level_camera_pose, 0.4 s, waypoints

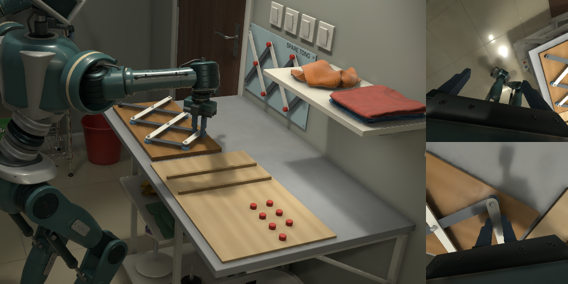R 4 813 1845, 0 100 0, 90 0 -43, 21. L -561 609 2118, 0 100 0, 96 0 -27, 110. Base. Camera 862, 3 42 91, 100 -7 0
R501703711500600500590500457021 L360652780500600500596500473110 B500500500

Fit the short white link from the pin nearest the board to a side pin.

R501705711500600500591500458000 L360652779
